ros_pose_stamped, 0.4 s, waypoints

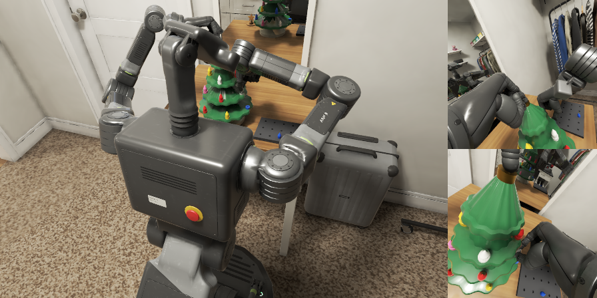R 500 36 968, 3 20 -98, 100 -9 1, 1, tips 15 35 123, 16 56 125, 7 45 63, -11 43 56, -22 41 51. L 502 117 1119, 10 -59 -80, -67 56 -49, 0, tips 21 -44 80, 18 -49 125, 6 -44 74, -10 -40 66, -22 -39 60. Base. Camera -391 -315 1596, 64 32 -70, 39 -92 -7
right_pose: {position: {x: 0.5001, y: 0.0360, z: 0.9677}, orientation: {x: -0.733, y: -0.673, z: -0.076, w: 0.063}}
right_gripper: {position: 0.0005}
right_thumb: {thumb_x: 0.0148, thumb_y: 0.0347, thumb_z: 0.1234}
right_index: {index_x: 0.0161, index_y: 0.0556, index_z: 0.1252}
right_middle: {middle_x: 0.0068, middle_y: 0.0448, middle_z: 0.0631}
right_ring: {ring_x: -0.0105, ring_y: 0.0427, ring_z: 0.0558}
right_little: {little_x: -0.0221, little_y: 0.0414, little_z: 0.0510}
left_pose: {position: {x: 0.5019, y: 0.1173, z: 1.1188}, orientation: {x: 0.358, y: -0.879, z: 0.305, w: 0.070}}
left_gripper: {position: 0.0000}
left_thumb: {thumb_x: 0.0213, thumb_y: -0.0438, thumb_z: 0.0803}
left_index: {index_x: 0.0177, index_y: -0.0494, index_z: 0.1251}
left_middle: {middle_x: 0.0061, middle_y: -0.0436, middle_z: 0.0744}
left_ring: {ring_x: -0.0098, ring_y: -0.0399, ring_z: 0.0664}
left_little: {little_x: -0.0225, little_y: -0.0391, little_z: 0.0599}
base: {forward: 0.0000, left: 0.0000, turn_left: 0.000}

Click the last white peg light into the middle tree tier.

right_pose: {position: {x: 0.5001, y: 0.0360, z: 0.9557}, orientation: {x: -0.733, y: -0.674, z: -0.075, w: 0.063}}
right_gripper: {position: 0.0001}
right_thumb: {thumb_x: 0.0168, thumb_y: 0.0477, thumb_z: 0.1194}
right_index: {index_x: 0.0179, index_y: 0.0432, index_z: 0.1199}
right_middle: {middle_x: 0.0067, middle_y: 0.0446, middle_z: 0.0636}
right_ring: {ring_x: -0.0107, ring_y: 0.0429, ring_z: 0.0554}
right_little: {little_x: -0.0215, little_y: 0.0410, little_z: 0.0514}
left_pose: {position: {x: 0.5020, y: 0.1161, z: 1.1105}, orientation: {x: 0.359, y: -0.882, z: 0.296, w: 0.072}}
left_thumb: {thumb_x: 0.0206, thumb_y: -0.0437, thumb_z: 0.0804}
left_index: {index_x: 0.0198, index_y: -0.0358, index_z: 0.1190}
left_middle: {middle_x: 0.0061, middle_y: -0.0432, middle_z: 0.0744}
left_ring: {ring_x: -0.0100, ring_y: -0.0397, ring_z: 0.0668}
left_little: {little_x: -0.0224, little_y: -0.0391, little_z: 0.0598}
base: {forward: 0.0001, left: -0.0001, turn_left: 0.000}
